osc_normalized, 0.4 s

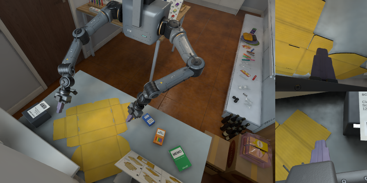R 812 -166 839, 70 7 -71, 10 -99 0, 0. L 624 261 838, 44 -23 -87, 47 88 0, 0. Base. Camera 994 484 1705, -55 -26 -79, -50 86 6

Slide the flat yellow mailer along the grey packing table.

[-0.001, 0.000, -0.043, 0.000, 0.000, 0.000, 1.00, -0.002, -0.001, -0.042, 0.000, 0.000, 0.000, 0.99, 0.000, 0.000, 0.000]
